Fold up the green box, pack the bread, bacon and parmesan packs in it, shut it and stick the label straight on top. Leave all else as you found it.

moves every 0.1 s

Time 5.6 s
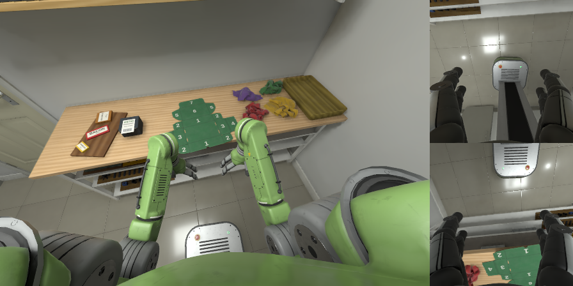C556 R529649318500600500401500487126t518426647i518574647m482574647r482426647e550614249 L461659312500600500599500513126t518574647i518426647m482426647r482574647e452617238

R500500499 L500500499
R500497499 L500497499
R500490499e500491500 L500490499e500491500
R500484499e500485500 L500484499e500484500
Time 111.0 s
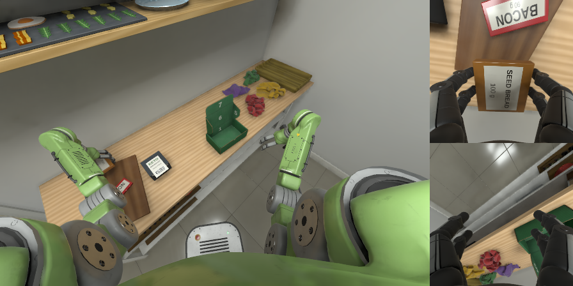C556 R581662357489597523401491487109t518437647i518563647m482563647r482437647e561629276 L356671330495600505433500426090t519556648i518450647m482449648r482555647e413625274

L500499499
B500499500
B504494503
B510484509
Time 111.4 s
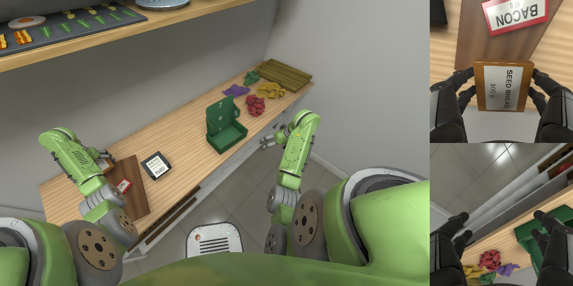C556 R581662358489597523401492487109t518437647i518563647m482563647r482437647e561629276 L356671330495600505433501426090t519556648i518450647m482449648r482555647e414625275

B517473517
B523462523
B529454527
B533447530
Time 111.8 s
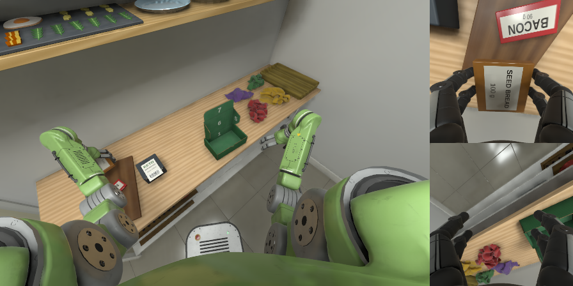C556 R582662358489597523401491487109t518437647i518563647m482563647r482437647e560629274 L357671330495600505433500426090t519556648i518450647m482449648r482555647e413625274

B536444532
B536444533
B534448532
B531452530
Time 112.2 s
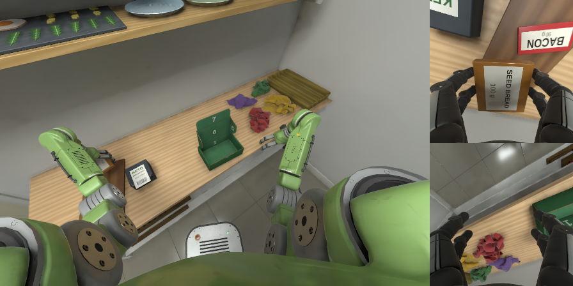C556 R580662357488597523401491487109t518437647i518563647m482563647r482437647e558629273 L355671329495600504433500426090t519556648i518450647m482449648r482555647e410624273

B526459525
B520467519
B514478513
B507490506
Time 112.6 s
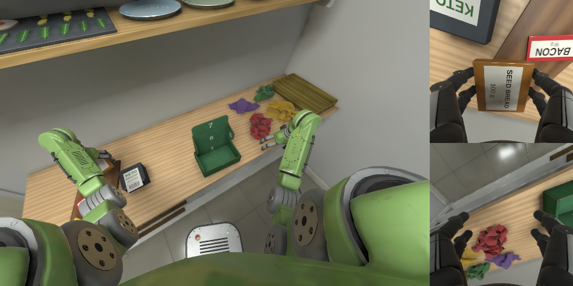C556 R580663356488597523401491487109t518437647i518563647m482563647r482437647e558628274 L355670329495600504433500426090t519556648i518450647m482449648r482555647e411625272

hold
hold
hold
hold
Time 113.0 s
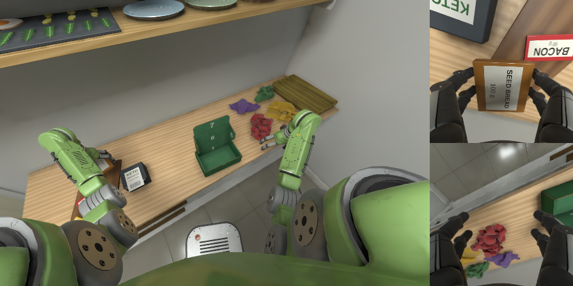C556 R581662357489597523401492487109t518437647i518563647m482563647r482437647e562629276 L356671329495600505433500426090t519556648i518450647m482449648r482555647e414625275

hold
hold
hold
hold
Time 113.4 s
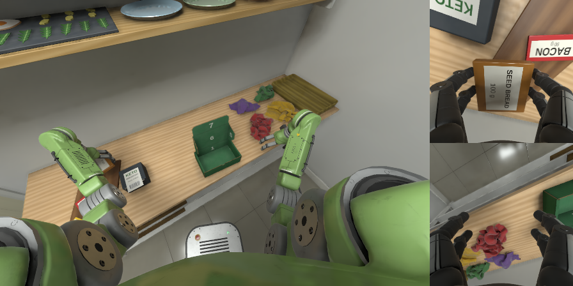C556 R581662357488597523401491487109t518437647i518563647m482563647r482437647e560629275 L356671329495600504433500426090t519556648i518450647m482449648r482555647e413625274

hold
L520495507501501500500
L541492516501503500500
L554491520501504501500
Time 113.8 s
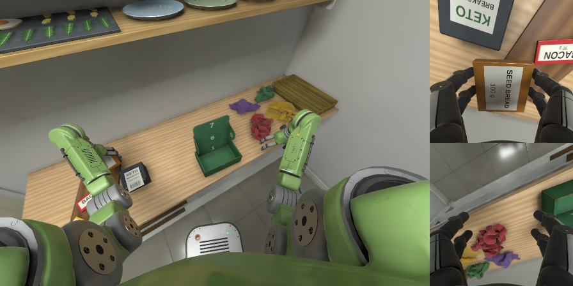C556 R581662357489597523401492487109t518437647i518563647m482563647r482437647e561629276 L367669334495600506431501428090t519556648i518450647m482449648r482555647e418626275

L555492518502504501500
L555495515503503500500
L554498512503503500500
L554500509503504500500
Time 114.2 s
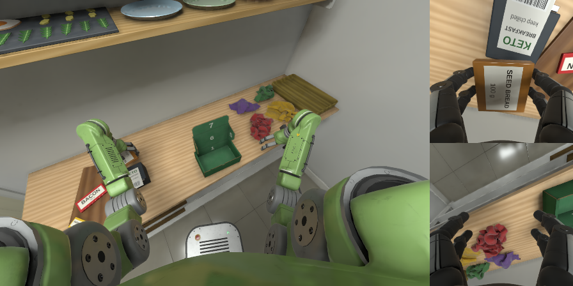C556 R581662357489597523401491487109t518437647i518563647m482563647r482437647e560629276 L388667340493599510428502431090t519556648i518450647m482449648r482555647e429631273

L555501507503504500500
L555501504504504500500
L555500501504504500500
L556500498504504499500
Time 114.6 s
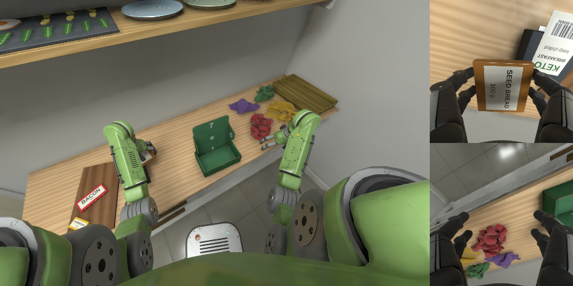C556 R581662357489597523401491487109t518437647i518563647m482563647r482437647e561629276 L412668343493599515424505436090t519556648i518450647m482449648r482555647e440636267

L556501497504504499500
L555501494504504498500
L554501491503505498500
L553501487503504497500
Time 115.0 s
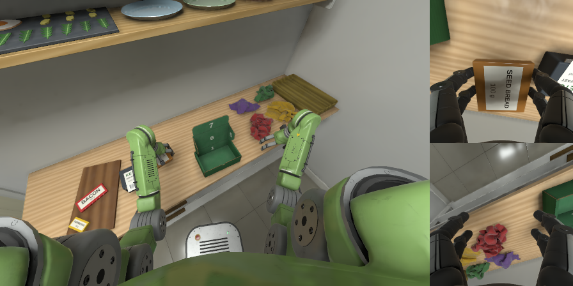C556 R581662357489597523401491487109t518437647i518563647m482563647r482437647e560629276 L435668340496598521420509441090t519556648i518450647m482449648r482555647e448639259

L552501484504504497500
L550501479504504497500
L549501475504505497500
L548501471504505496500
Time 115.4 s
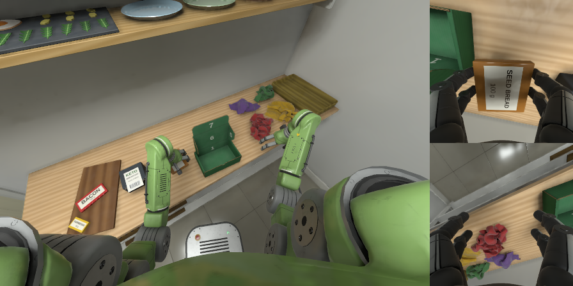C556 R581662357488597523401491487109t518437647i518563647m482563647r482437647e560629276 L456669332501596527417515446090t519556648i518450647m482449648r482555647e452643248

L547501471504504496500
L546501478502504496500
L546501489499504497500
L547501506496504498500
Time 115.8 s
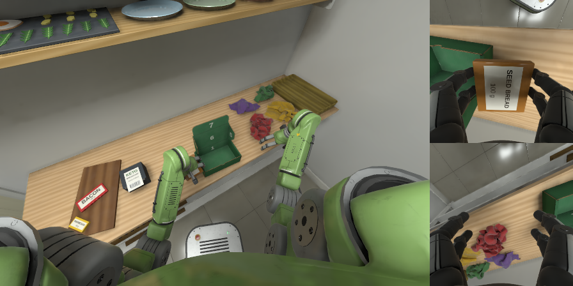C556 R581662358489597523401491487109t518437647i518563647m482563647r482437647e560629277 L476670325506596528415519451090t519556648i518450647m482449648r482555647e453644241

L549502519493505499500
L549501525492505500500
L548501527492504500500
L542500530493503500500
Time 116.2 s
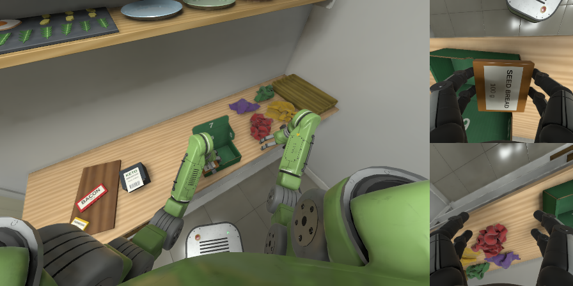C556 R581662357489597523401491487109t518437647i518563647m482563647r482437647e560629276 L496671335506598516412513454090t519556648i518450647m482449648r482555647e461641257

L533500533494502501500
L524500538494501502500
L518502540495500502500
L512510533496500501500
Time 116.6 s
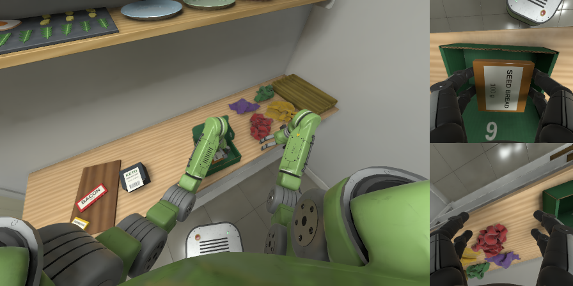C556 R581662357489597523401491487109t518437647i518563647m482563647r482437647e560629276 L506673350503600508411506454090t519556648i518450647m482449648r482555647e471632277

L507520522496500501500
L502531511497500501500
L499536504497500501500
L498539499498500501500
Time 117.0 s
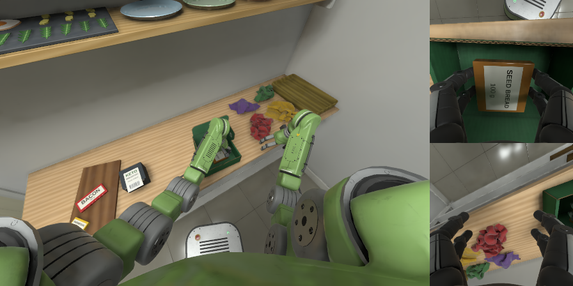C556 R581662357488597523401491487109t518437647i518563647m482563647r482437647e560629275 L508686354501600502411502454090t519556648i518450647m482449648r482555647e474629283

L498536500498500501500
L498530500
L498521500
L498511499
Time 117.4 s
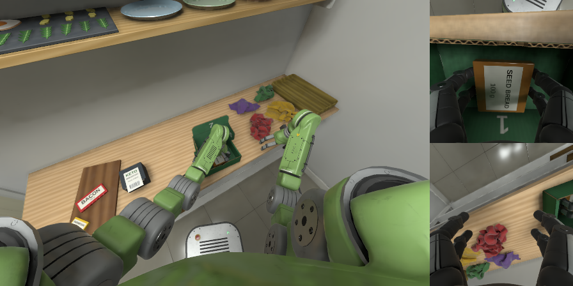C556 R581662357488597523401491487109t518437647i518563647m482563647r482437647e560629276 L508697354500600500411500454090t519556648i518450647m482449647r482555647e474629285

hold
hold
hold
Lt500498501i500507501m500506501r500490501
L497497498t500499500i500502500m500502500r500497500
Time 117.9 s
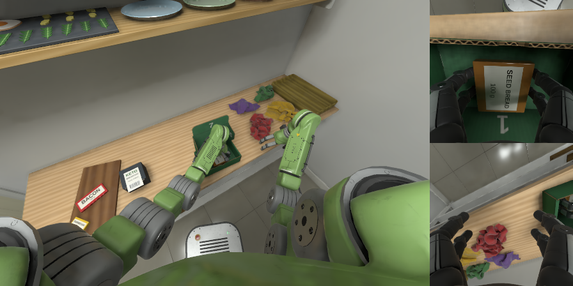C556 R581662357488597523401491487109t518437647i518563647m482563647r482437647e560629276 L508697355500600501411500454091t519556648i518449647m482449647r482555647e474629285

L497478498t500501500i500499500m500499500r500501500
L498456499502500499500i500499500m500499500
L500443498504500498500t500502500i500498500m500498500r500502500
L499444491505500498500t500502500i500498500m500498500r500502500
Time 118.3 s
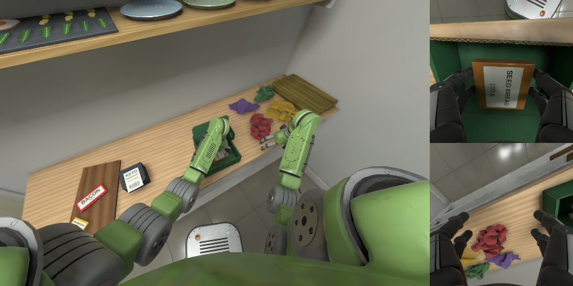C556 R581662357488597523401491487109t518437647i518563647m482563647r482437647e560629275 L507680354502600504411504455096t519558648i518447647m482446647r482557647e473630282

L493458474506499497500t500506500i500493500m500493500r500506500
L484475458506497496500t500506499i500490500m500491500r500507500
L473487454506496497500t500504499m500492499r500504499
L464492460507497498500t500501499i500495499
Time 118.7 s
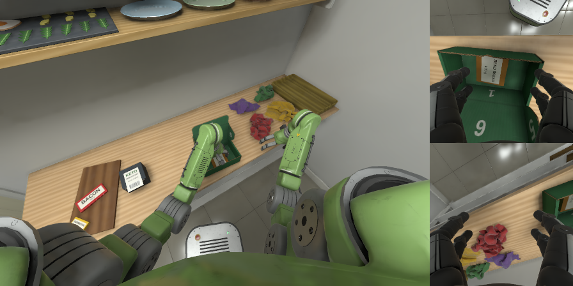C556 R581662357488597523401491487109t518437647i518563647m482563647r482437647e560629276 L500670339506599514413513452110t519564647i518438647m482438647r482563647e467637268

L455497466507497499500
L449499471507496500500
L448500473506496500500r500501500
L448501474506496500500
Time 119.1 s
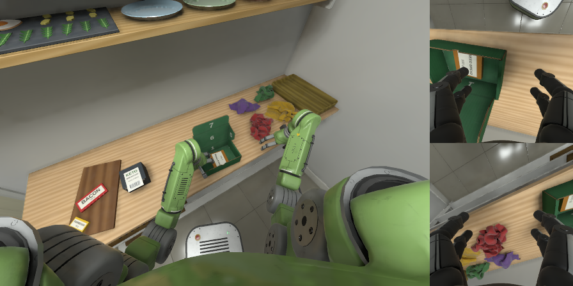C556 R581662357488597523401491487109t518437647i518563647m482563647r482437647e560629276 L481669328507597525416519450111t519564647i518436647m482437647r482563646e456643249

L448501482505496501500
L447502492503496502500
L447503506500496503500
L448505517497496504500
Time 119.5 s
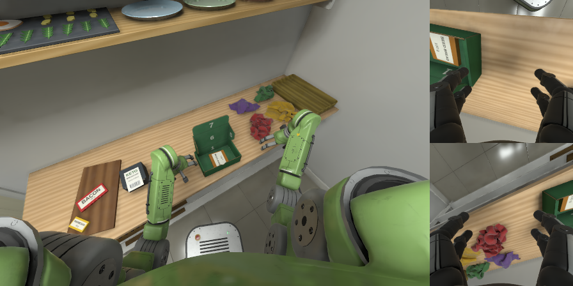C556 R581662358488597523401491487109t518437647i518563647m482563647r482437647e560629277 L459671328504596528418519446112t519564646i518436646m482437647r482564646e452644240

L448504524495496504500
L447504525494496504500
L447503523494496503500
L447502518494496503500
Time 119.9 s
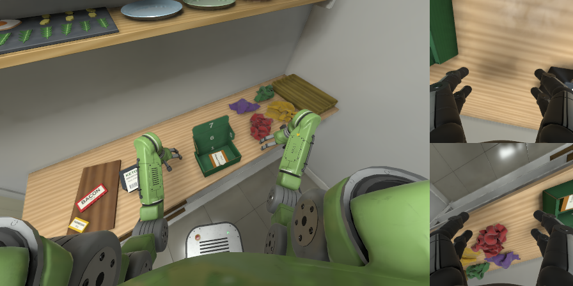C556 R581662357488597523401491487109t518437647i518563647m482563647r482437647e560629276 L438673337499598520421511440112t519564646i518436646m482437647r482564646e450642252

L447501509496496503500
L446500499497496503500
L445499491499496503500
L445498486499496502500
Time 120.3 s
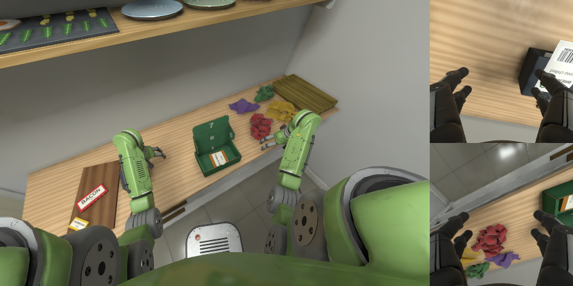C556 R581662357488597523401491487109t518437647i518563647m482563647r482437647e560629276 L418673337495599516423506436112t519564646i518436646m482437647r482564646e444640259

L445498483499496502500
L445498483498496502500
L446499484498496501500
L446500483497496501500
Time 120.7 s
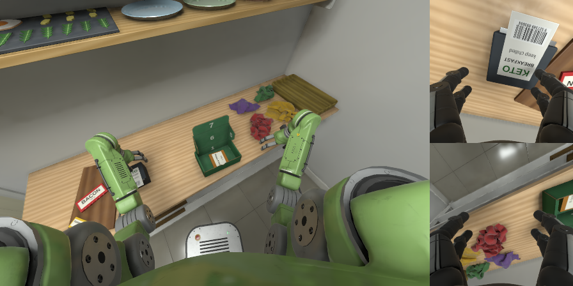C556 R581662357488597523401491487109t518437647i518563647m482563647r482437647e560629276 L393672330494599513427504431112t519564646i518436646m482437647r482564646e437638261

L447500481497497501500
L447499478497497500500
L450499475497496500500
L451499472497496500500
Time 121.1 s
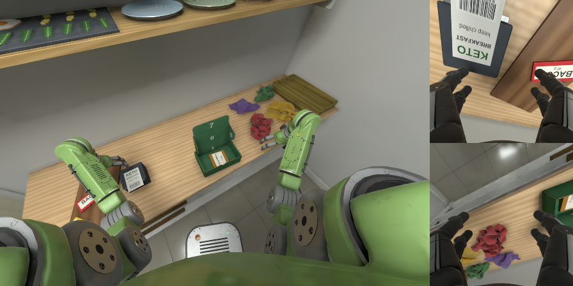C556 R581662357488597523401491487109t518437647i518563647m482563647r482437647e561629276 L371673320494599508431501428112t519564646i518436646m482437647r482564646e428635263

L453502470497497500500
L454505470497497499500
L457513469497496498500
L460519467497496498500
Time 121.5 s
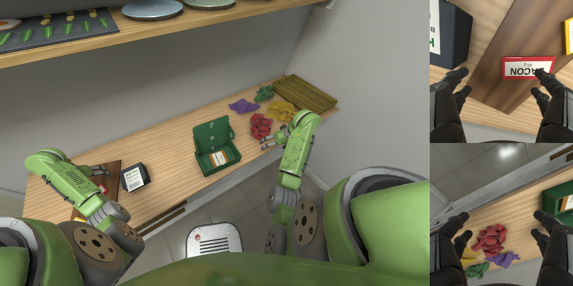C556 R581662357488597523401491487109t518437647i518563647m482563647r482437647e561629276 L352677307497600503434500425112t519564646i518436646m482437647r482564646e417631263

L462523466498497498500
L466523468498497498500
L479515479
L493505491
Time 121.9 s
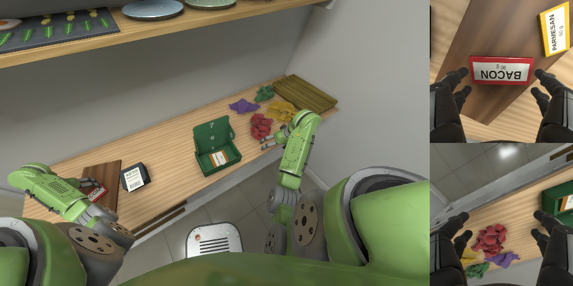C556 R581662357489597523401491487109t518437647i518563647m482563647r482437647e561629276 L341685297500600501437501422112t519564646i518436646m482437647r482564646e409629260

hold
hold
hold
hold
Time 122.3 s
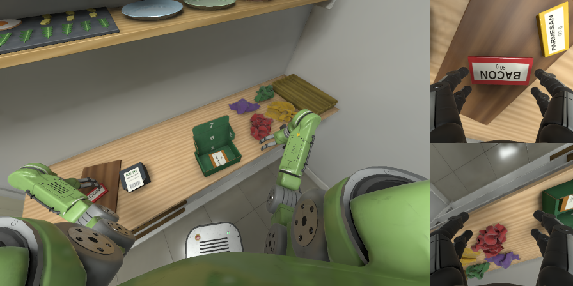C556 R581662357489597523401491487109t518437647i518563647m482563647r482437647e561629276 L341684297499600501437500422112t519564646i518436646m482437647r482564646e409630260

L501499500
hold
L501499500
hold
hold
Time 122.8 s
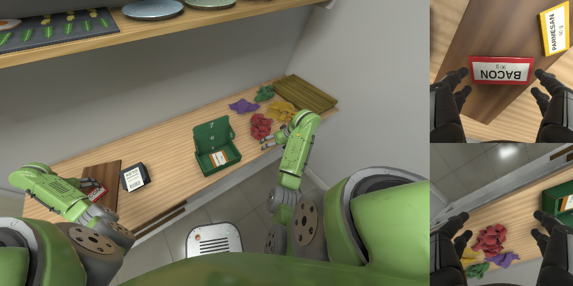C556 R581662357489597523401491487109t518437647i518563647m482563647r482437647e561629276 L341684297499600501437500422112t519564646i518436646m482437647r482564646e409630260

L502511499499500499500t500494500i500505500m500505500r500494500
L503522499
L503523499500501499500i500505500m500505500r500494500
L501516500t500498500i500503500m500503500
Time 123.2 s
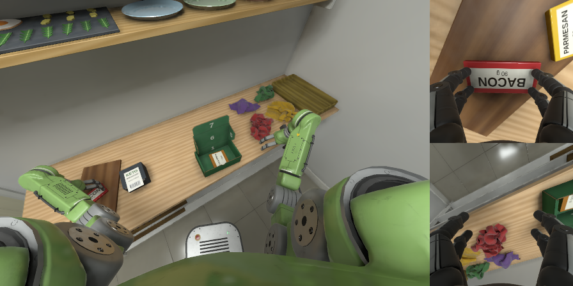C556 R581662357489597523401491487109t518437647i518563647m482563647r482437647e561629276 L342692297500600500436500423101t519558646i518441646m482442646r482558646e409630260

L501512499
L502512499i500506501m500506501r500493501
L502511498t500494501i500513501m500512501r500486501
Lt500490501i500518501m500518501r500481501
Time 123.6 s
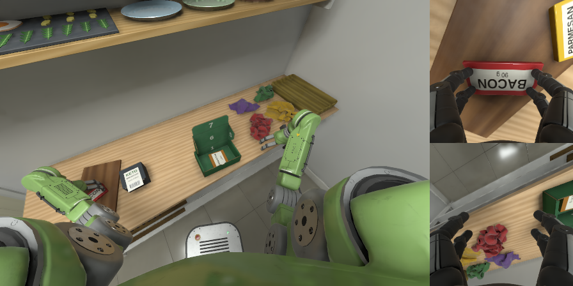C556 R580662358488597523401491487109t518437647i518563647m482563647r482437647e559629277 L340693298499600501436500423095t519557647i518446646m482446647r482553646e407630261

Lt500491501i500515501m500514501r500485501
Lt500494500i500509500m500509500r500490500
Lt500495500i500508500m500507500r500492500
L502511498t500489500i500517499m500516499r500483499
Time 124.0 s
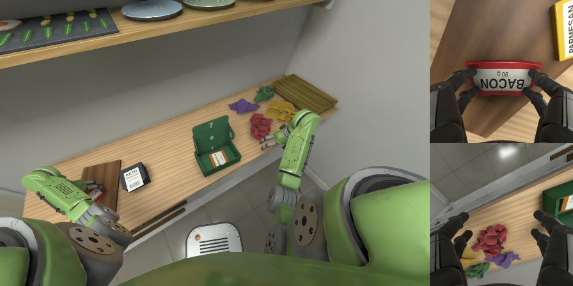C556 R581662358488597523401491487109t518437647i518563647m482563647r482437647e560629277 L340694298499600501436500423086t519552646i518451646m482452647r482548647e408630261

Lt500481499i500527497m500526497r500473497
L502511497t500480499i500528497m500527497r500472496
Lt500481498i500527496m500524496r500473495
Lt500482498i500526496m500524496r500473495
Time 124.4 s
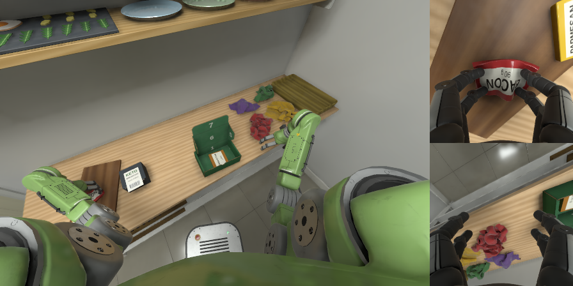C556 R581662358488597523401491487109t518437647i518563647m482563647r482437647e560629277 L340694298499600501436500423055t519538646i518466645m482471645r482530644e408630261

Lt500482497i500526495m500522495r500476495
Lt500483497i500524495m500518496r500480496
Lt500485497i500521495m500514496r500483496
Lt500487498i500517496m500511497r500485496
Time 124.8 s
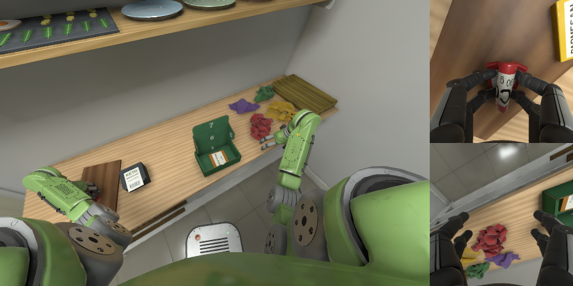C556 R581662358488597523401491487109t518437647i518563647m482563647r482437647e560629277 L341695298500600500436500423019t518521643i518485642m482489641r482512642e408630261

Lt500489498i500515496m500510498r500487497
Lt500490499i500513497m500511498r500487497
Lt500491499i500511497m500512497r500487496
Lt500491498i500511497m500514496r500485495
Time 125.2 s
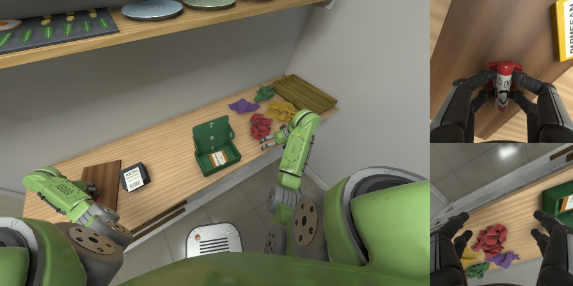C556 R581662358488597523401491487109t518437647i518563647m482563647r482437647e560629277 L340694298499600500436500423007t518515643i518492642m482489642r482510643e408631261

Lt500491497i500512496m500515495r500484494
Lt500490497
Li500513495m500516494r500483494
Lr500483493
Lt500490497i500514494r500482493
